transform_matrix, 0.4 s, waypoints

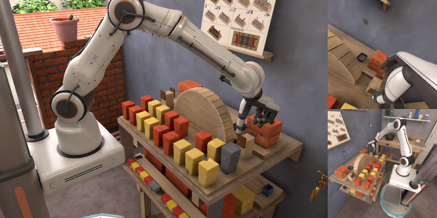R 640 -298 163, 0 13 -99, 100 -2 0, 91, tips 22 10 177, 34 123 178, 9 123 178, -14 57 94, -30 56 84. Base. Camera -155 -823 709, 52 72 -46, 81 -58 -1
matrix: 0.015 1.000 0.001 0.640 0.992 -0.015 0.126 -0.298 0.126 -0.001 -0.992 0.163; gripper: 0.091; thumb: 0.022 0.010 0.177; index: 0.034 0.123 0.178; middle: 0.009 0.123 0.178; ring: -0.014 0.057 0.094; little: -0.030 0.056 0.084
base: 0.000 0.000 0.000

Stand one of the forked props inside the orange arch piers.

matrix: 0.007 1.000 0.004 0.637 0.991 -0.007 0.132 -0.298 0.132 0.003 -0.991 0.123; gripper: 0.073; thumb: 0.022 0.022 0.177; index: 0.034 0.112 0.178; middle: 0.009 0.112 0.178; ring: -0.014 0.057 0.093
